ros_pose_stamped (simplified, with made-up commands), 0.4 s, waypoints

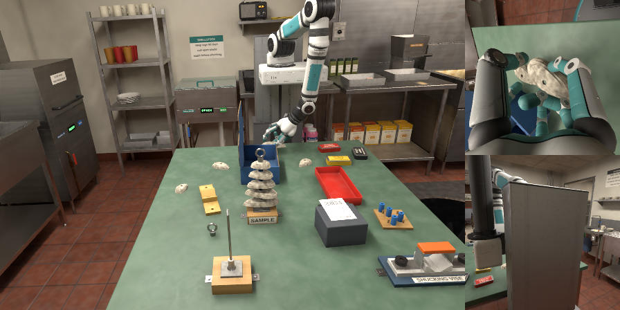R 265 -66 48, -19 -61 -77, 74 43 -52, 51, tips 0 -49 147, 29 -11 148, -13 -17 93, -19 23 148, -47 -15 147. Base. Camera 1715 -232 633, -91 -3 -41, 0 100 -5
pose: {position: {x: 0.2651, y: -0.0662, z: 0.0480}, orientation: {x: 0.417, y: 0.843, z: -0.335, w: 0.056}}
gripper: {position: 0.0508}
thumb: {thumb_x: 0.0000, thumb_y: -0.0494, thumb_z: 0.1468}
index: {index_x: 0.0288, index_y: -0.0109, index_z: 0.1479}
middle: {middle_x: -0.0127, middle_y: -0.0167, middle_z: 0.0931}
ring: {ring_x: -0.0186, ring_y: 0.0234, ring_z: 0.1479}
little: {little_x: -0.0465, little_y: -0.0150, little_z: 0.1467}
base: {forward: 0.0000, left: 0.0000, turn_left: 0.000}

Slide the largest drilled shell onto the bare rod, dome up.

pose: {position: {x: 0.2650, y: -0.0659, z: 0.1229}, orientation: {x: 0.417, y: 0.843, z: -0.336, w: 0.055}}
gripper: {position: 0.0360}
thumb: {thumb_x: 0.0000, thumb_y: -0.0499, thumb_z: 0.1470}
index: {index_x: 0.0187, index_y: -0.0049, index_z: 0.1439}
middle: {middle_x: -0.0126, middle_y: -0.0166, middle_z: 0.0931}
ring: {ring_x: -0.0107, ring_y: 0.0156, ring_z: 0.1435}
little: {little_x: -0.0470, little_y: -0.0155, little_z: 0.1471}
